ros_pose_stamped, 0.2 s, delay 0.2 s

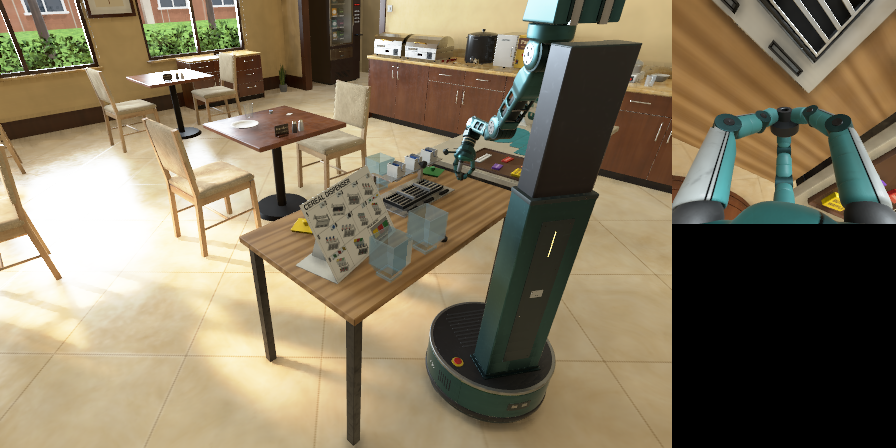R 484 2 845, 7 2 -100, 71 -70 4, 16, tips 0 -16 152, 15 8 151, -15 8 152. Base. Camera -1120 879 1613, 85 -14 -51, -18 -98 -2
pose: {position: {x: 0.4842, y: 0.0021, z: 0.8453}, orientation: {x: 0.921, y: 0.388, z: 0.036, w: 0.006}}
gripper: {position: 0.0165}
thumb: {thumb_x: 0.0000, thumb_y: -0.0159, thumb_z: 0.1516}
index: {index_x: 0.0145, index_y: 0.0084, index_z: 0.1514}
middle: {middle_x: -0.0147, middle_y: 0.0085, middle_z: 0.1520}
base: {forward: 0.0000, left: 0.0000, turn_left: 0.000}

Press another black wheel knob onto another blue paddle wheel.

pose: {position: {x: 0.5028, y: 0.0410, z: 0.9071}, orientation: {x: 0.987, y: 0.145, z: 0.061, w: -0.018}}
gripper: {position: 0.0018}
thumb: {thumb_x: 0.0000, thumb_y: 0.0065, thumb_z: 0.1387}
index: {index_x: -0.0130, index_y: -0.0078, index_z: 0.1314}
middle: {middle_x: 0.0141, middle_y: -0.0078, middle_z: 0.1310}
